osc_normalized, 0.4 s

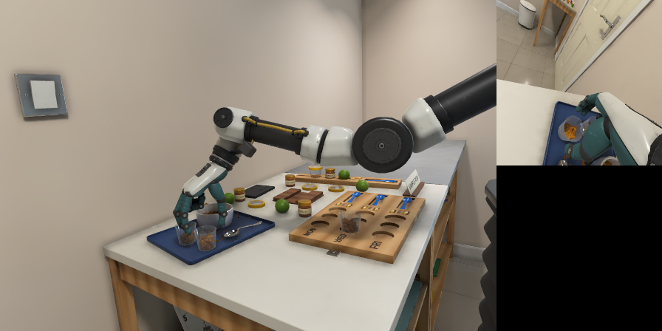R 674 -90 64, 0 0 -100, 64 77 0, 63, tips 15 7 125, 24 86 125, 7 86 126, -10 41 66, -21 39 60. Base. Camera 262 448 316, 46 -87 -18, -89 -46 -7

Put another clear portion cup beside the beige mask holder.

[0.002, -0.010, -0.096, 0.000, 0.000, 0.000, -0.32, 0.000, 0.000, 0.000, 0.000, 0.000, 0.000, 0.000, 0.000, 0.000, 0.000, 0.000, 0.000, 0.000, 0.000, 0.000, 0.000, 0.000, 0.000]
